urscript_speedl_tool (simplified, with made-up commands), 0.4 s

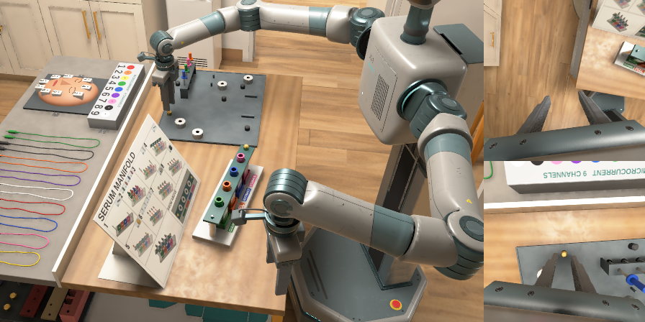R -258 1123 1486, 0 100 0, 32 0 95, 35. L 89 904 595, 0 100 0, -19 0 98, 71. Base. Camera 1181, 1 69 72, 100 -2 0

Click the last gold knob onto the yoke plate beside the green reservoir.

right: speedl(in_tool([0.003, -0.003, 0.020, 0.00, 0.00, 0.00]), a=5)
right: rq_move(186)
left: speedl(in_tool([0.000, 0.000, 0.000, 0.00, 0.00, 0.00]), a=5)
left: rq_move(114)
set_base([0.000, 0.000, 0.000])
